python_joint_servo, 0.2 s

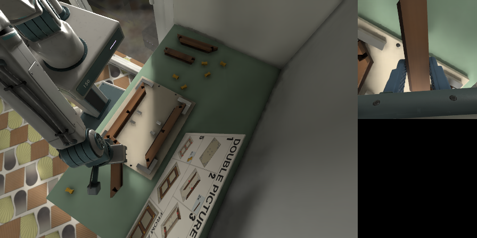R joints 32 34 -6 117 8 30 16, 416 -270 905, 0 1 -100, -87 -49 0, 33. Torso joints 570. Base. Camera 639 -255 1522, -14 30 -94, 92 40 -1
arm.servo_j([0.561, 0.593, -0.112, 2.036, 0.137, 0.526, 0.283])
arm.gripper.move(0.033)
torso.move(0.570)
base.move(0.000, 0.000, 0.000)

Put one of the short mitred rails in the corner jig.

arm.servo_j([0.608, 0.567, -0.027, 2.083, 0.039, 0.501, 0.042])
arm.gripper.move(0.000)
